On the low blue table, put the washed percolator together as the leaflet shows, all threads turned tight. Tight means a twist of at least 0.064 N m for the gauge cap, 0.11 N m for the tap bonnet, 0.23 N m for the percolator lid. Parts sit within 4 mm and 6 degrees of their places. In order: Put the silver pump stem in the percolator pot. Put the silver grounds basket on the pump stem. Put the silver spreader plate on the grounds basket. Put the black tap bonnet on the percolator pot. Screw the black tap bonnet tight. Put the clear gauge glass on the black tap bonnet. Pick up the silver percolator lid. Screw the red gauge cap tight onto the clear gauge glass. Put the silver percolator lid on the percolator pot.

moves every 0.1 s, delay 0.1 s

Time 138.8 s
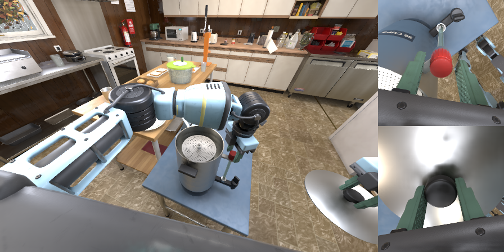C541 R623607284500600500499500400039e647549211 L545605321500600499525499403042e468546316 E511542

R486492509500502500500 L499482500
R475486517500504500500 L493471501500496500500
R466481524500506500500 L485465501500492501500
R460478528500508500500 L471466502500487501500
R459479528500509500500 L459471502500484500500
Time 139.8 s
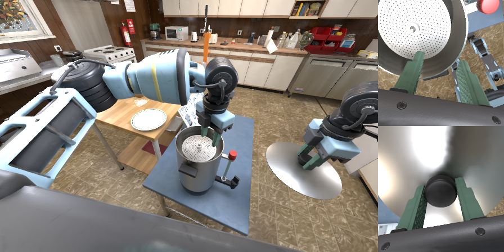C541 R591590306501600500474500403039e639542248 L518583323500600500560500420045e440534320 E511542

R457483528501511500500e472487542 L457499501500481501500
R456486528501512500500e469488540 L457501500500481500500
R456488528500512500500e466490538 L458502500500481500503
R455490528500511500500e464491536 L459502500500481501500
R455493528501510500500e462492533 L459502500499481501500
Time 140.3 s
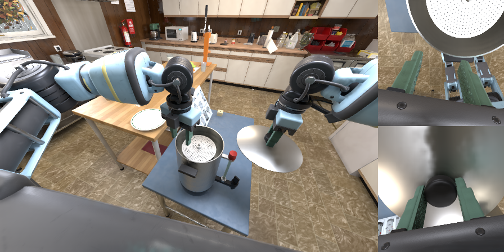C541 R564582323500600499452500412039e619535274 L492583323500600501587500450049e413534315 E511542

R455496527501510501500e460494530 L458503499499481500500
R454497527501510501500 L457501499500481500500
R454502527500509500500 L456502498500481500500
R455507527500508500500 L454503498499481500500
R458513525501506500500 L452502498500481500500
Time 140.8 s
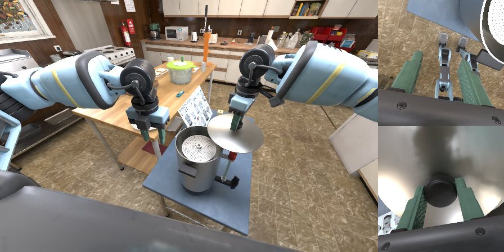C541 R539581338500600499436499423039e595533289 L468585323500600500599500484049e390538304 E511542

R463518522501505500500 L450501497500481501500
R474517515 L449501496500482501500
R485513509 L452501497500485500500
R494507504 L463501497500489500500
R499503501 L476500498500493500500
